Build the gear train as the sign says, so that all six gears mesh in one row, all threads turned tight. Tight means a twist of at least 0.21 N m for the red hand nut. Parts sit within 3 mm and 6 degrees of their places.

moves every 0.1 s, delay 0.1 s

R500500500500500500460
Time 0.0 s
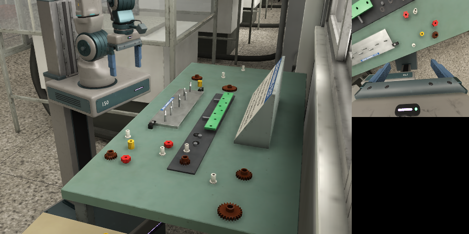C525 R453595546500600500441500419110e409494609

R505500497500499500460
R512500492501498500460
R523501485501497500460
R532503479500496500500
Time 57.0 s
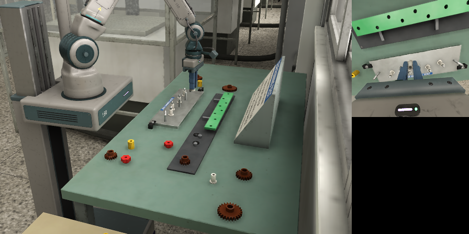C525 R514632602500600500458500409013e458506597

B501503483
B501503492
R499500501
hold
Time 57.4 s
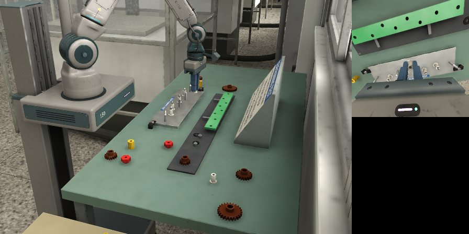C525 R515632597500600500455500411013e459506593

hold
hold
R497500507500499500500 B500500500
R493500516500497500500
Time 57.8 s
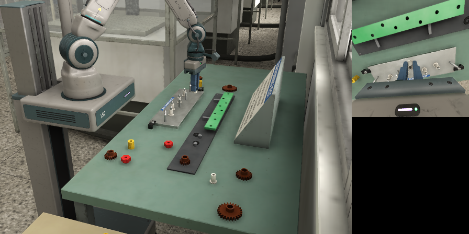C525 R515632598500600500455500411013e459506594

R488499526500495500500
R484499532500494500500
R482501537500493500500
R482503538500493500500
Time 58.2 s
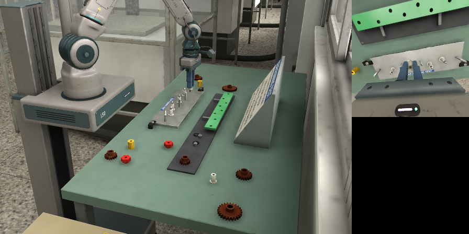C525 R510632609500600500461500408013e456505597

R486509530500494500500
R491513519500496500500
R496514509
R499510503
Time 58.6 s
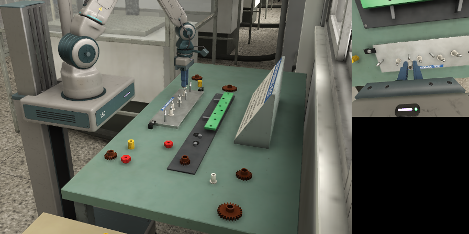C525 R505636619500600500468500405013e454507603

R500505500
hold
hold
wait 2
R503501499
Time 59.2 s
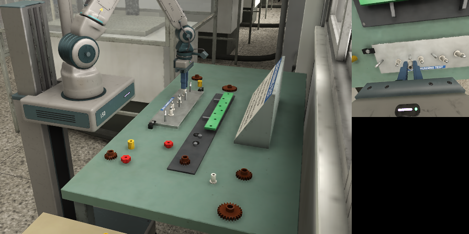C525 R505638620500600500468500405013e456508604

R505503499
R504507499
R502510500
R500511500
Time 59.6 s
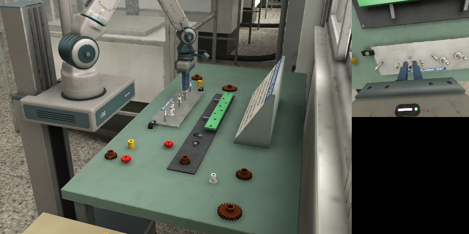C525 R506640619500600500468500405013e457509604

R500512500
R500513499
R500512499
R500512500
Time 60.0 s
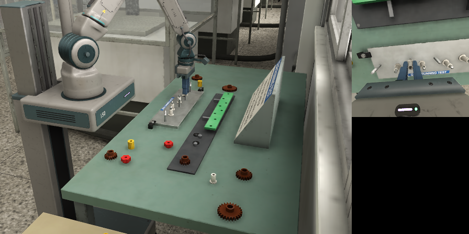C525 R506645620500600500468500405013e460512606

R499511500
R499510500
R499507500
R499504500
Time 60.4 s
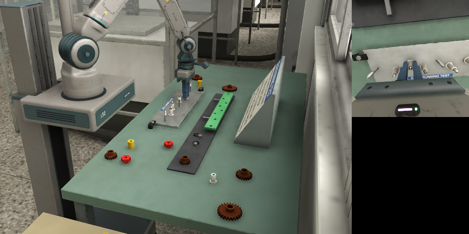C525 R506649620500600500468500405013e463515607

hold
hold
R499499499500499500510
R499499499500499500509
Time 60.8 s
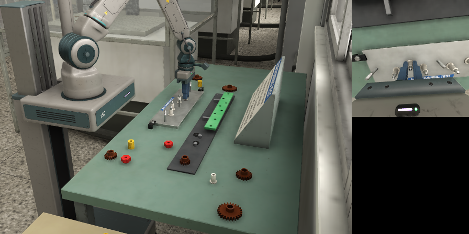C525 R506650620500600500468500405017e463515607

R500498500500500500500
R501496500
R501490500
R500482499
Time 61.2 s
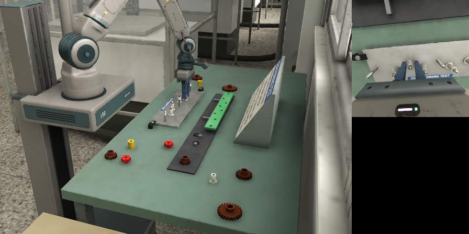C525 R506649619500600500468500405022e463515607

R500472495
R502466486500500500510
R504475468
R506488451
